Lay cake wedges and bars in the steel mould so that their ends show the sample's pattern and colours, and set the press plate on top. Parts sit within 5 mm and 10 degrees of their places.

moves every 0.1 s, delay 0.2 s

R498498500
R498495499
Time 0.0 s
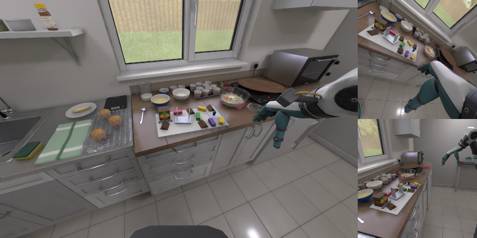C540 R570568321500600500500500600096t515488623i521606624m504606625r487607622l472604602e616575267 E500537

R498489499e502490495
R498481499e502481494
R498473499e501475495
R498469499e498475499
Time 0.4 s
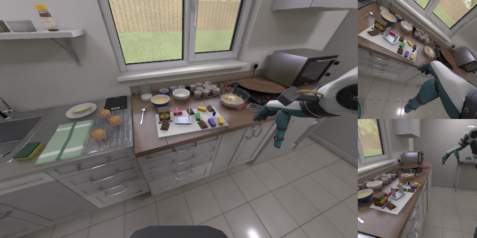C539 R570568322500600500500500600096t515488623i521606624m504606625r487607622l472604602e615576268 E500537

R498469500e498475500
R498473501e500475497
R498476501e502476493
R498476500e502475494
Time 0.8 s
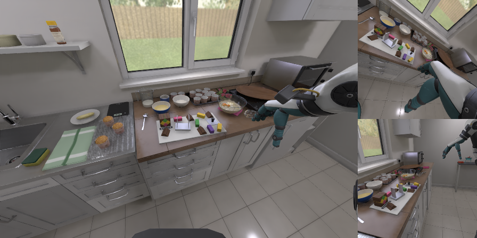C538 R570567324500600500500500600096t515488623i521606624m504606625r487607622l472604602e614577272 E500537

R498476500e502475494
R498479500e504476490
R498486500e506480488
hold
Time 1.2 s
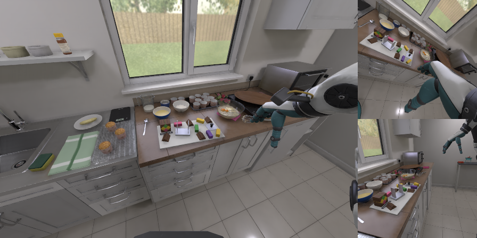C538 R570568326500600500500500600096t515488623i521606624m504606625r487607622l472604602e613578273 E500537

hold
hold
hold
hold
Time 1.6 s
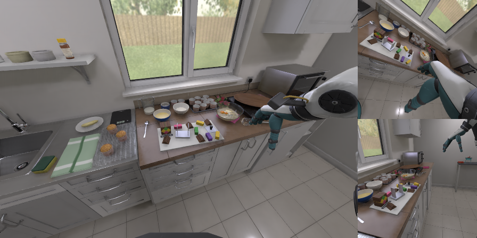C538 R570570326500600500500500600096t515488623i521606624m504606625r487607622l472604602e614578271 E500537

hold
B500498504
B501494514
B502490525
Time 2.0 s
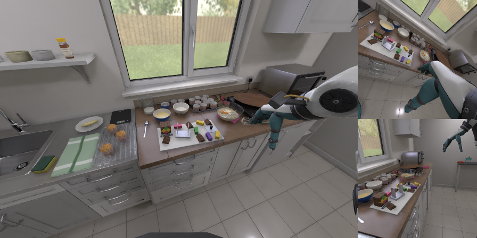C538 R570570326500600500500500600096t515488623i521606624m504606625r487607622l472604602e614578272 E500537

B502485536
B503481546
B504478556
B505475563
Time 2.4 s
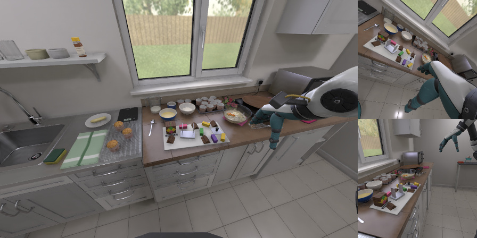C537 R571570326500600500500500600096t515488623i521606624m504606625r487607622l472604602e615578271 E500537

B505472568
B506470573
B507469577
B507469578
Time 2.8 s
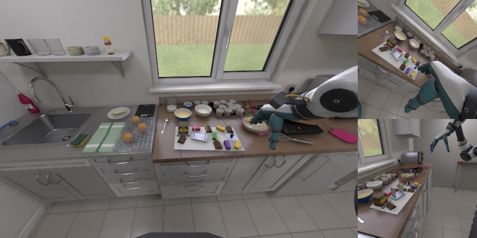C537 R570570326500600500500500600096t515488623i521606624m504606625r487607622l472604602e614578272 E500537

B506469577
B506470575
B505472570
B505474564
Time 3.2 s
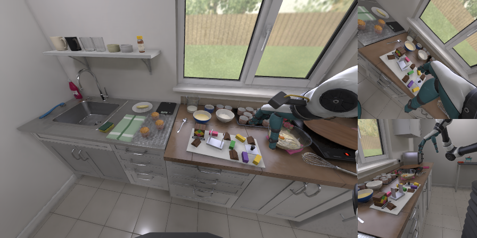C538 R570570326500600500500500600096t515488623i521606624m504606625r487607622l472604602e613578272 E500537

B504477557
B504480549
B503484539
B502488529
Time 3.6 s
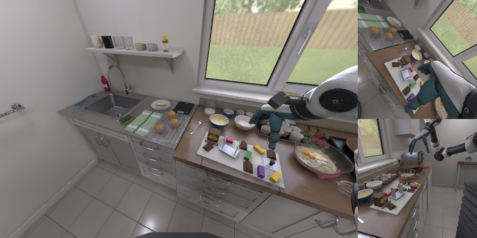C538 R570570326500600500500500600096t515488623i521606624m504606625r487607622l472604602e613578272 E500537

B501494517
hold
hold
hold
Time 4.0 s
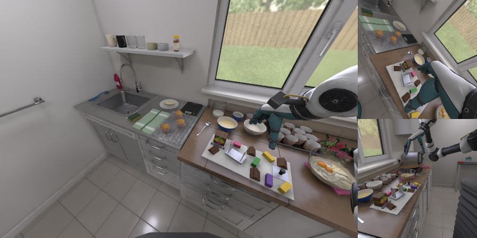C538 R570570326500600500500500600096t515488623i521606624m504606625r487607622l472604602e613579272 E500537

hold
hold
hold
hold
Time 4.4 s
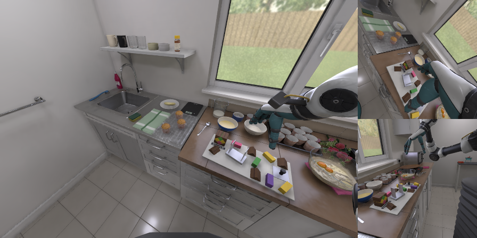C538 R570570326500600500500500600096t515488623i521606624m504606625r487607622l472604602e614578272 E500537

hold
hold
E490501
E465505
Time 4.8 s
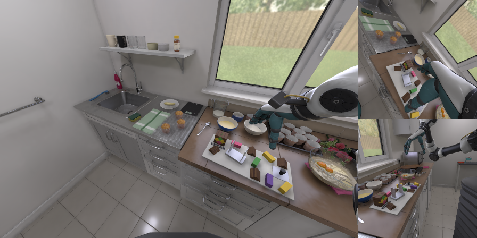C538 R570570326500600500500500600096t515488623i521606624m504606625r487607622l472604602e614578272 E500537

E433510
E403515
E386517
E387517
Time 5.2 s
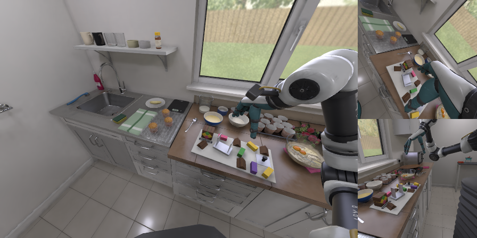C539 R553569337500600500483500598096t515488623i521606624m504606625r487607622l472604602e605578291 E490539

E407514
E441509
hold
hold
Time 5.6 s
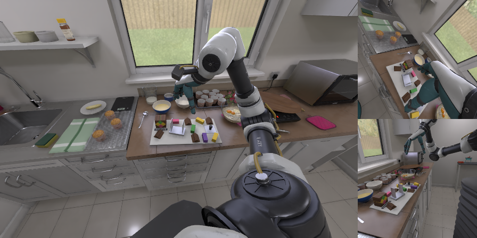C543 R497568350500600500439500579096t515488623i521606624m504606625r487607622l472604602e565576334 E462543

hold
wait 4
Ri499500500m500495500r500499500
Ri497500500m500471496r500482501l500495503
Ri495500500m501447477r501452490l503467506
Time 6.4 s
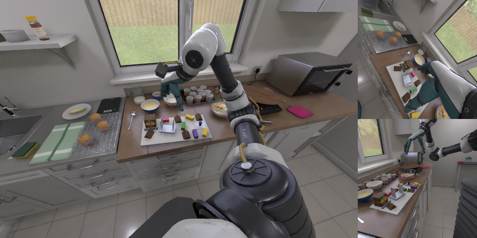C544 R492568350500600500436500577096t515488623i521606624m504606625r487607622l472604602e561576337 E460543

Rm502448460r502438461l507440489
Ri497500500m502470456r502457450l507443460
Rm501490472l502472455
Rm500499489r501498481
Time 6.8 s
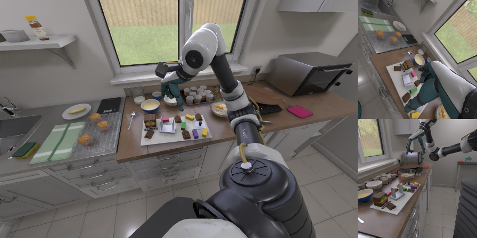C544 R492568350500600500436500577073t515488623i516604624m505548594r489546597l477554601e561576337 E460543

Rm500499497l500503491
Rr500500495l501500496
hold
R498499499500501501500
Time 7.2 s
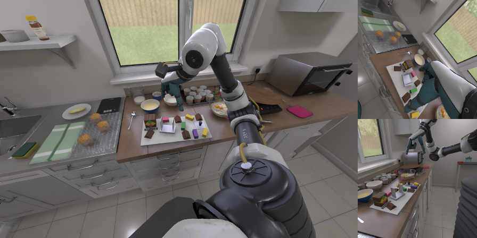C544 R492568350500600500436500577072t515488623i515605624m506544575r490540568l478540562e561576337 E460543

R497499499499501502500
R495500498498502503500
R493500498497503504500
R492500498497504504500
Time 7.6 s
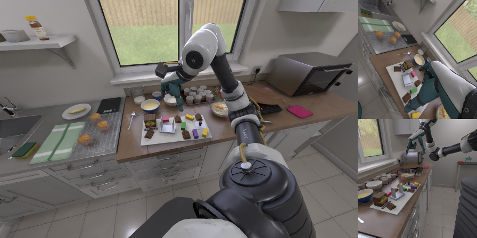C544 R492568350498600499437500577072t515488623i515605624m506543575r490540566l479539560e561576336 E460543

R491501498496504505500
R489501498495505507500
R488501497494506508500
R488501497494507509500
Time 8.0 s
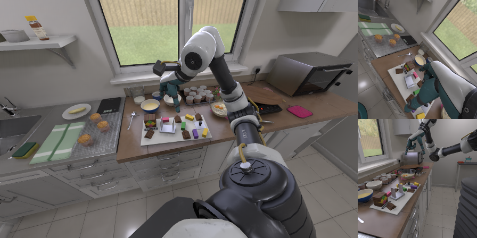C544 R489569349491599494441500581072t515488623i515605624m506543575r490540566l479539560e561578336 E460543

R486502497493507510500
R485502497491508511500
R484502497490509512500
R484501497489510512500
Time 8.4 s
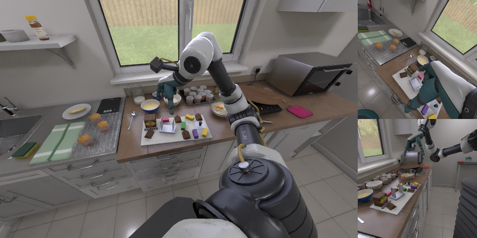C544 R483570348478597486449500586072t515488623i515605624m506543575r490540566l479539560e562579335 E460543

R483501497488511513500
R482501496487511513500
R482501496485511514500
R482500497484512515500
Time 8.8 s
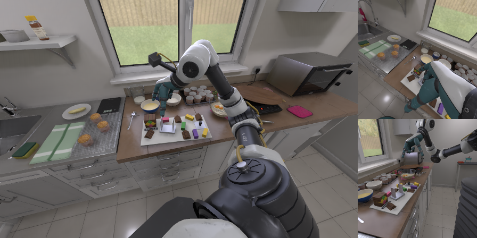C544 R477571347461589477459506591072t515488623i515605624m506543575r490540566l479539560e562581334 E460543

R483500497482513515500
R483500497481514516500
R483499497480514516500
R483499498478514516500
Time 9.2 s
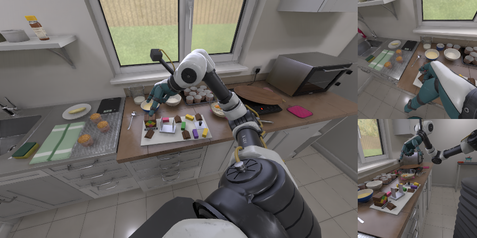C544 R469571346437570466474522594072t515488623i515605624m506543575r490540566l479539560e564585331 E460543

R484499499476515516500
R485499500475515517500
R487498501473516517500
R488498503472516517500
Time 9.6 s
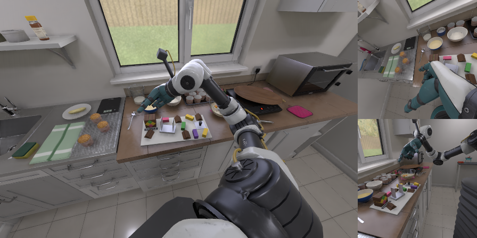C544 R463570346419546463484543589072t515488623i515605624m506543575r490540566l479539560e565587330 E460543

R489499504470516517500
R491500504469515517500
R493500505468515517500
R494501507466516516500
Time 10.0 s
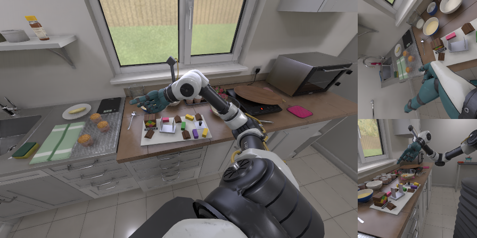C544 R457569348404508473488575566072t515488623i515605624m506543575r490540566l479539560e569591326 E460543

R496503508465516517500
R497504509464515517500
R499505509463515517500
R501506510463514517500
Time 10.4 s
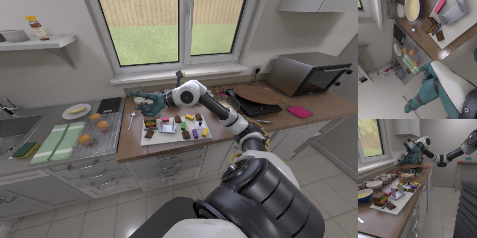C544 R455569352403477499478593529072t515488623i515605624m506543575r490540566l479539560e572594322 E460543

R503509510463514517500
R504510511462513518500
R505511510461513518500
R506513510461513518500
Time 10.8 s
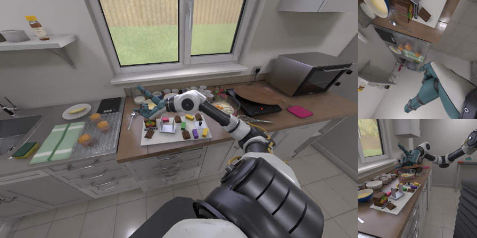C544 R457572358413463533457589486072t515488623i515605624m506543575r490540566l479539560e575596318 E460543

R508514510461512518500
R509515509461512519500
R509516508462512519500
R510517508463511520500
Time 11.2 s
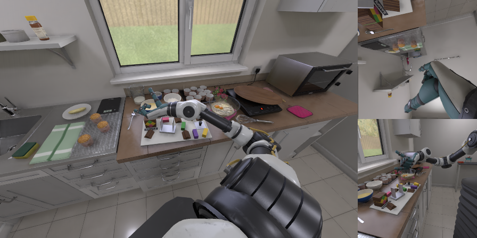C544 R461578364431471566432558455072t515488623i515605624m506543575r490540566l479539560e579597314 E460543

R510517507464511521500
R511518507464511521500
R512517505465510521500
R512517505466510521500e509501489
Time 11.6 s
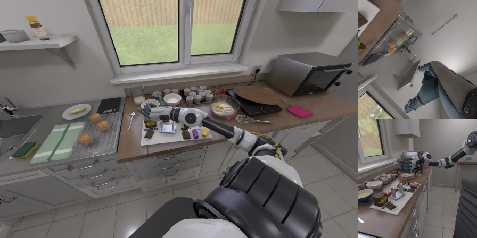C544 R466586368448493585415510449072t515488623i515605624m506543575r490540566l479539560e582598309 E460543

R512516504468510521500e508501490
R512515504469510522500e508500490
R513515503470510522500e508502489
R513514503472510522500e508501490
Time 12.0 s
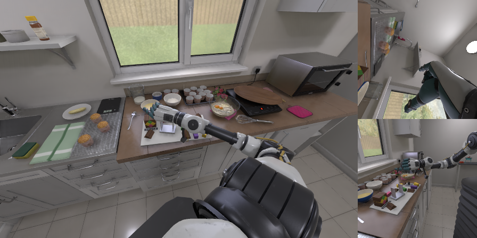C544 R473595371458521588413463467072t515488623i515605624m506543575r490540566l479539560e585599305 E460543

R514514502474509522500
R514513502475509522500
R515512503477509522500
R515511503478510521500
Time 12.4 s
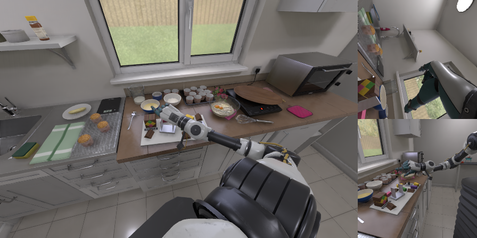C544 R479602372459541581428431498072t515488623i515605624m506543575r490540566l479539560e588598301 E460543

R516510502480509521500
R516510502482509520500
R516510502484509520500
R515509502485508519500
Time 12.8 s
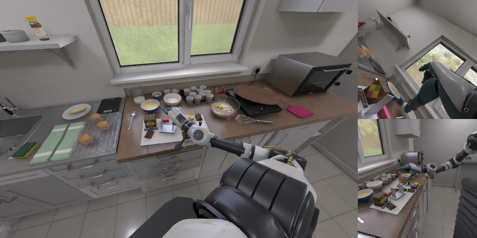C544 R486607373454551573453417529072t515488623i515605624m506543575r490540566l479539560e591597297 E460543

R515508502486508518500
R516507502488508517500
R515506501489508516500
R514506501490507515500
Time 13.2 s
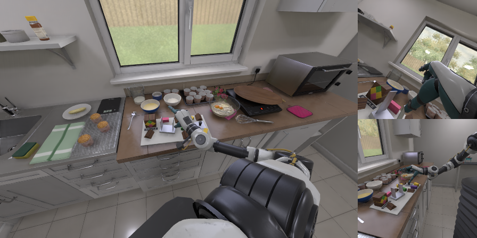C544 R493611374448553567480416550072t515488623i515605624m506543575r490540566l479539560e593597294 E460543

R513505501491506514500
R513504501493506513500
R512504500494506512500
R510504500495506511500
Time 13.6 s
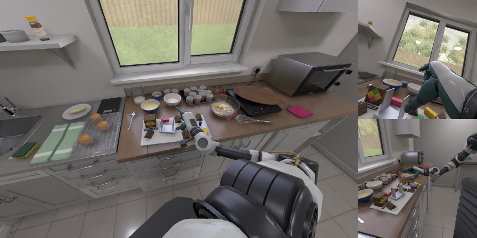C544 R498614374444551565500421561072t515488623i515605624m506543575r490540566l479539560e594596293 E460543

R509503500495505509500
R508502500496504508500
R507501500497503507500
R505501500498503505500
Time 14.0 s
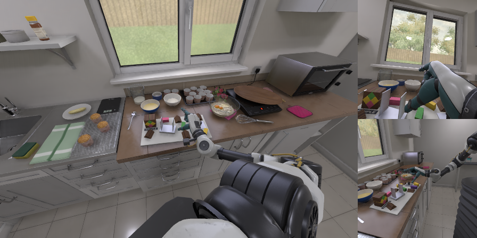C544 R504615375441547566518428567072t515488623i515605624m506543575r490540566l479539560e595596290 E460543

R503500500498502504500
R501500500
R500500500
R499499500500501501500
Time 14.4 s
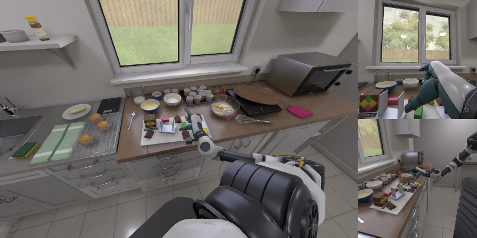C544 R506616375440544567525431568072t515488623i515605624m506543575r490540566l479539560e596596290 E460543

hold
R498499500500500500500
hold
hold
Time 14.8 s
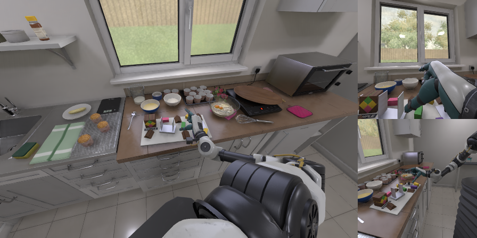C544 R506616375440543567527432568072t515488623i515605624m506543575r490540566l479539560e596596290 E460543

R495498500498500499500
R489498500496500499500
R482497501493500499500
R476496502490501499500
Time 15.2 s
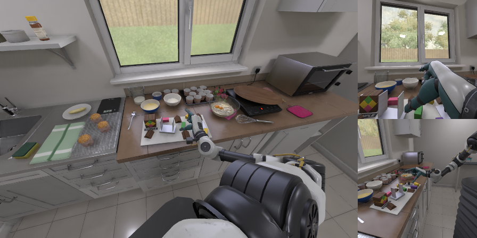C544 R506616375440545566526433569072t515488623i515605624m506543575r490540566l479539560e596596290 E460543

R472494502488500499500
R470494502488500499500
R469495502489499499500
R468496502488499499500
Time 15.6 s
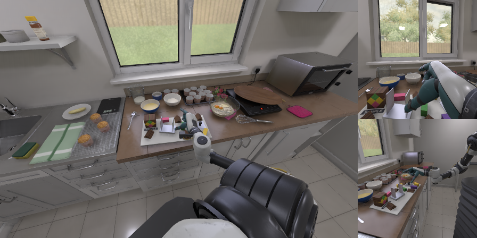C544 R497615375440554559526443578072t515488623i515605624m506543575r490540566l479539560e579618280 E460543

R468496502487499499500
R468496502487499499500
R469496502488499500500
R469495502488498501500
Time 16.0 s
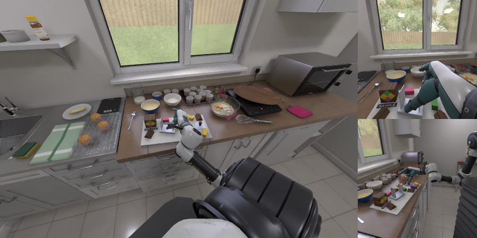C544 R485614376440564549525457587072t515488623i515605624m506543575r490540566l479539560e551632278 E460543

R470496502488498501500
R470496502488499502500
R470496502488499502500
R470495502488499503500
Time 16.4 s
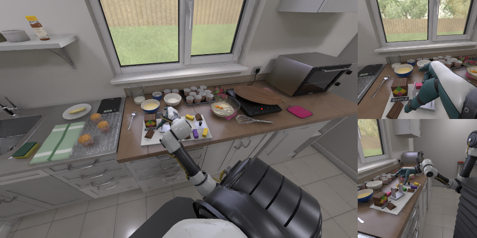C544 R474613376438569537524471593072t515488623i515605624m506543575r490540566l479539560e535634281 E460543

R471496502489498503500
R471496501489498504500
R474496501490498504500
R480496500492499503500
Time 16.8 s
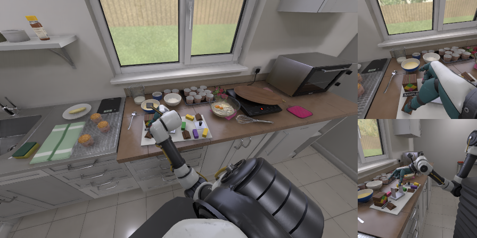C544 R461612377434572523523490597072t515488623i515605624m506543575r490540566l479539560e515631287 E460543

R487497500
R494497499498500501500
hold
hold
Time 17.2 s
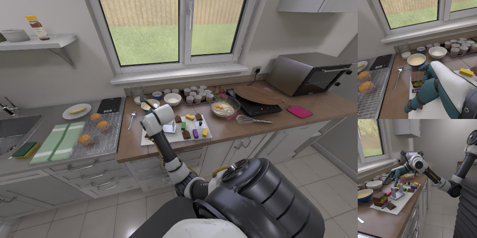C544 R454611377432571516522499598072t515488623i515605624m506543575r490540566l479539560e509629289 E460543

hold
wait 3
R499498498
hold
hold
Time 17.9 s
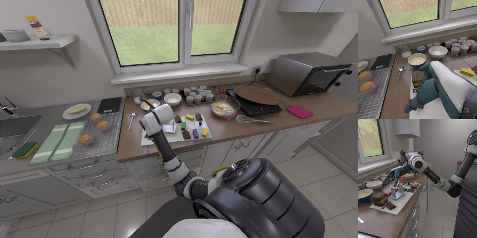C544 R454611377431571515522500598072t515488623i515605624m506543575r490540566l479539560e509629289 E460543

hold
R500500498
R500505498e501507501
R500511499e501514501
R500514499e501517502
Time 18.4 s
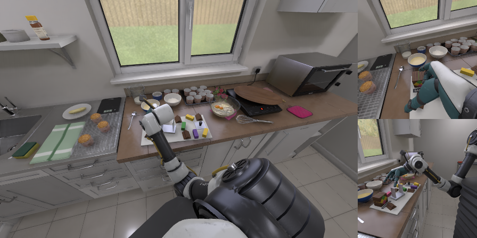C544 R454612377431571515522500598072t515488623i515605624m506543575r490540566l479539560e509629289 E460543

R500507499e500511503
hold
hold
hold
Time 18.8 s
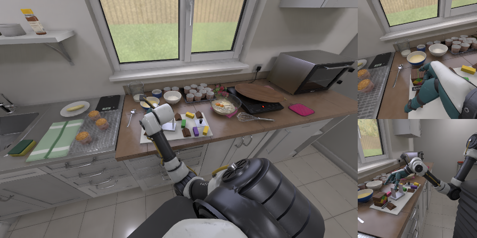C544 R454611377431571515522500598072t515488623i515605624m506543575r490540566l479539560e509628289 E460543

hold
hold
R498506499t500508501i500487501
R497515499500501500500t500512501i500484501
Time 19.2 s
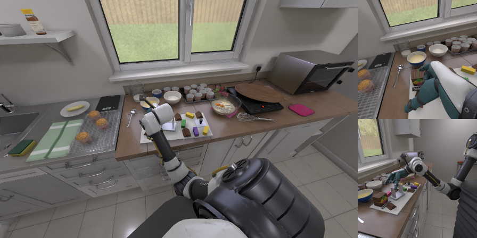C544 R454611377431571515522500598072t515488623i515605624m506543575r490540566l479539560e509628289 E460543

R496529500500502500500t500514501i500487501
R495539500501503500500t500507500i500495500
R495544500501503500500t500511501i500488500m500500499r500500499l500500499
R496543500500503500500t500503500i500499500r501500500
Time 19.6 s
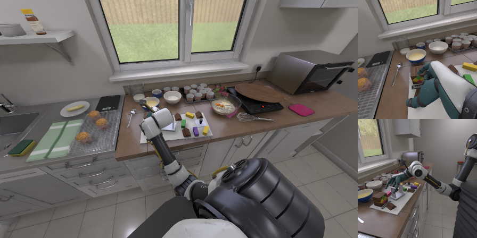C544 R453619377431571516523500597051t515501624i515589625m506543575r490540566l479539560e510630286 E460543

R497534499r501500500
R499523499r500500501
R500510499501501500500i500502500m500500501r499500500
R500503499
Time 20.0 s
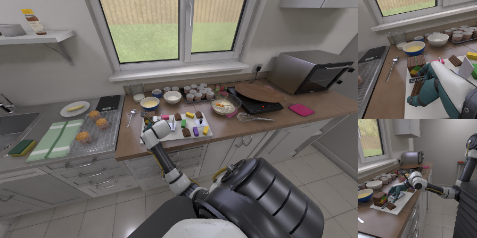C544 R451635377432571518526500597045t515505625i515587625m506543574r491540566l479539559e512632279 E460543

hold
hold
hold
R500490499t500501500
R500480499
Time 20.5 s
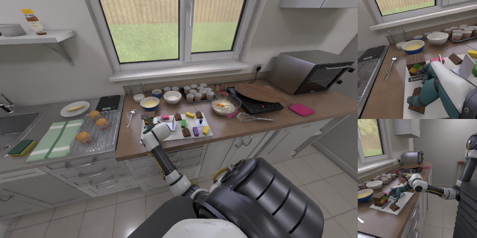C544 R451637378432571519527500596046t515505624i515588626m506543575r490540566l478539559e513632278 E460543

R500467500500499498500
R501459500499497496500
R504461501498494492500
R506469502497491487500
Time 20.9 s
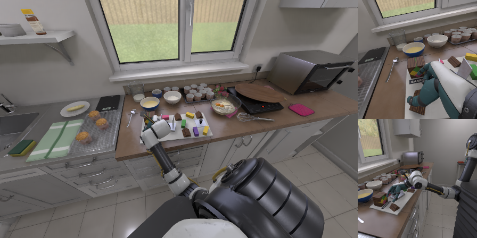C544 R452628378433572519526499597045t515506624i515588626m506543575r490540566l478539559e510631282 E460543

R508480502497489484500
R508489502497488484500
R507495502498488484500
R507498502499488484500
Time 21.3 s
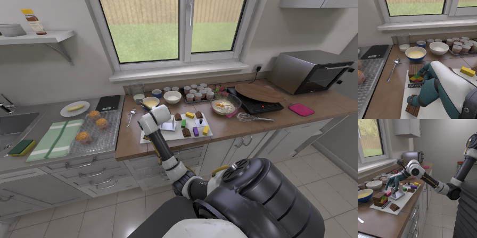C544 R455619378445583508514500599045t515506624i515588626m506543575r490540566l478539559e508626293 E460543

R507500501500489484500
R507501501500489485500
R506500500501491488500
R504499500501494491500
